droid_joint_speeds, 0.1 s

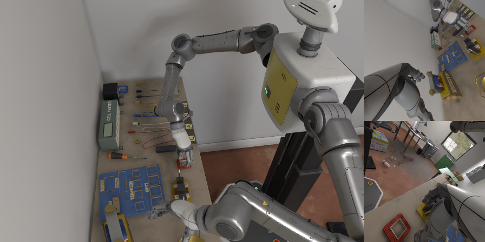R joints 64 42 -91 94 -74 34 114, 478 -4 101, 11 6 -99, -32 95 2, 75, tips 11 5 134, 26 97 136, 7 97 135, -11 43 71. L joints 6 77 1 125 75 -53 -31, 579 433 341, 47 18 -87, -50 86 -9, 104, tips 9 10 133, 25 -112 135, 6 -113 135, -11 -113 131. Torso joints 917. Base. Camera 592 756 1109, -10 -70 -71, -99 14 0

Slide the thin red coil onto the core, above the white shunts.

[-0.08, 0.13, -0.12, 0.02, -0.06, -0.24, 0.55, 0.27, 0.000, 0.000, 0.000, 0.000, 0.000, 0.000, 0.000, 0.000, 0.000, 0.000, 0.000, 0.000, 0.00, 0.00, 0.00, 0.00, 0.00, 0.00, 0.00, 0.00, 0.000, 0.000, 0.000, 0.000, 0.000, 0.000, 0.000, 0.000, 0.000, 0.000, 0.000, 0.000, 0.000, 0.000, 0.000, 0.00]
